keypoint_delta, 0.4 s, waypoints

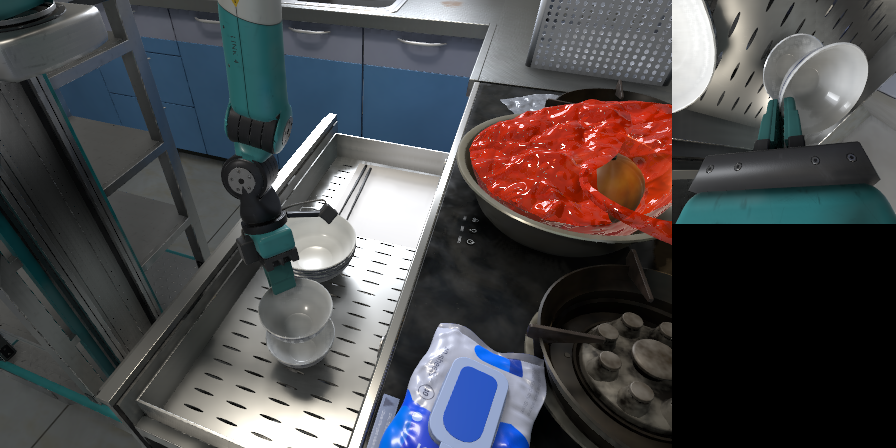R -103 535 453, 17 94 -31, 45 -35 -82, 6. Camera 1229, -2 67 74, 100 3 0

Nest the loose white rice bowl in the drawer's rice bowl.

R501548501504497495499501504
